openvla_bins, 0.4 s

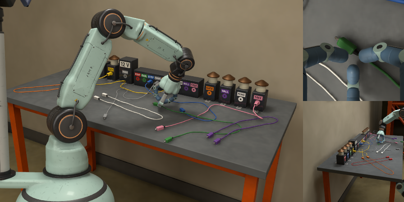R 40 7 1492, -37 70 61, 65 66 -36, 17, tips 0 -17 133, 15 8 133, -14 8 132. Base. Camera 582, 2 -93 -37

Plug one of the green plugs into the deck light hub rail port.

124 139 136 128 119 125 31 128 128 128 128 128 128 128 128 128 128 128 128
